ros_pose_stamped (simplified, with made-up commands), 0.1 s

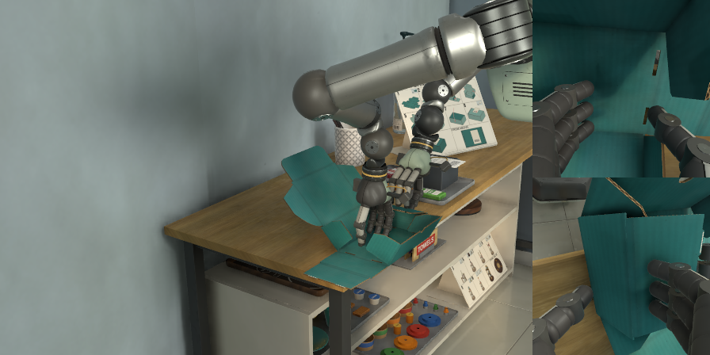R 418 -94 829, 0 52 -85, 1 85 52, 56, tips 0 -38 145, 23 34 146, 0 36 147, -23 35 146. L 425 73 803, 7 0 -100, 1 100 0, 55, tips 0 36 149, 23 -35 150, 0 -36 150, -23 -35 150. Base. Camera -364 1400 1473, 61 -73 -32, -77 -63 -4
right_pose: {position: {x: 0.4183, y: -0.0943, z: 0.8285}, orientation: {x: -0.006, y: -0.963, z: -0.271, w: 0.001}}
right_gripper: {position: 0.0558}
right_thumb: {thumb_x: 0.0000, thumb_y: -0.0377, thumb_z: 0.1449}
right_index: {index_x: 0.0230, index_y: 0.0338, index_z: 0.1460}
right_middle: {middle_x: 0.0000, middle_y: 0.0358, middle_z: 0.1466}
right_ring: {ring_x: -0.0230, ring_y: 0.0352, ring_z: 0.1463}
left_pose: {position: {x: 0.4247, y: 0.0728, z: 0.8030}, orientation: {x: 0.006, y: 0.999, z: 0.002, w: 0.034}}
left_gripper: {position: 0.0548}
left_thumb: {thumb_x: 0.0000, thumb_y: 0.0362, thumb_z: 0.1489}
left_index: {index_x: 0.0230, index_y: -0.0355, index_z: 0.1502}
left_middle: {middle_x: 0.0000, middle_y: -0.0363, middle_z: 0.1504}
left_ring: {ring_x: -0.0230, ring_y: -0.0353, ring_z: 0.1500}
base: {forward: 0.0000, left: 0.0000, turn_left: 0.000}

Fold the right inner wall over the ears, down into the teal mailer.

right_pose: {position: {x: 0.4175, y: -0.0955, z: 0.8271}, orientation: {x: -0.007, y: -0.963, z: -0.270, w: 0.002}}
right_gripper: {position: 0.0533}
right_thumb: {thumb_x: 0.0000, thumb_y: -0.0371, thumb_z: 0.1449}
right_index: {index_x: 0.0230, index_y: 0.0342, index_z: 0.1470}
right_middle: {middle_x: 0.0000, middle_y: 0.0333, middle_z: 0.1466}
right_ring: {ring_x: -0.0230, ring_y: 0.0336, ring_z: 0.1460}
left_pose: {position: {x: 0.4159, y: 0.0805, z: 0.8504}, orientation: {x: -0.008, y: 0.999, z: -0.011, w: 0.033}}
left_gripper: {position: 0.1253}
left_thumb: {thumb_x: 0.0000, thumb_y: 0.0755, thumb_z: 0.1446}
left_index: {index_x: 0.0230, index_y: -0.0723, index_z: 0.1473}
left_middle: {middle_x: 0.0000, middle_y: -0.0693, middle_z: 0.1474}
left_ring: {ring_x: -0.0230, ring_y: -0.0693, ring_z: 0.1470}
base: {forward: 0.0000, left: 0.0001, turn_left: 0.000}
